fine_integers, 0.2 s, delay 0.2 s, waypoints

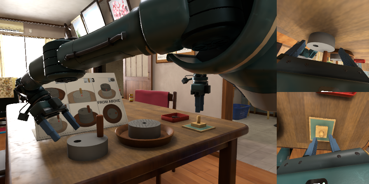R 421 -267 811, 0 -1 -100, 31 -95 1, 38. L 518 314 788, -47 -45 -76, 69 -72 0, 110. Base. Camera -124 472 978, 81 -58 -10, -58 -82 -1
42137,-26672,81094,30885,4981,11,3760,51819,31405,78791,25255,10178,-9379,11000,0,0,0

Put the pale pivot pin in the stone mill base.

41905,-26734,80475,30912,4980,-52,3695,51768,31382,78847,25224,10143,-9394,11000,0,-2,0
